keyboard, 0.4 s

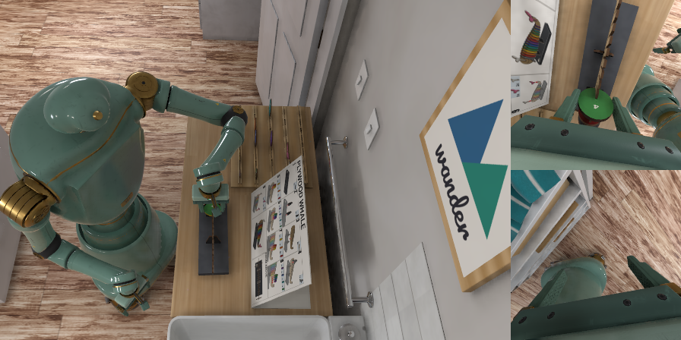R -349 1591 431, 0 100 0, -52 0 -86, 110. L -75 1270 646, 2 100 0, -100 2 -5, 56. Base. Camera 2200, 4 85 53, 100 -5 0

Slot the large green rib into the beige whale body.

L> f34 x7
